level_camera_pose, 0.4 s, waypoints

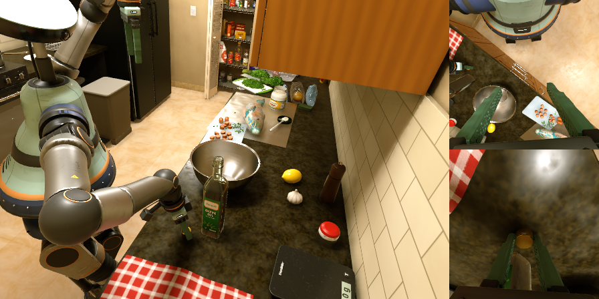R -62 697 568, 23 97 11, -43 0 90, 32. L -262 256 876, 0 100 0, -50 0 87, 80. Camera 715, 5 56 83, 100 -8 0
R484674392523597511457500590032 L435564469500600500450500587080

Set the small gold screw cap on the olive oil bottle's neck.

R479674385523597511457500590001
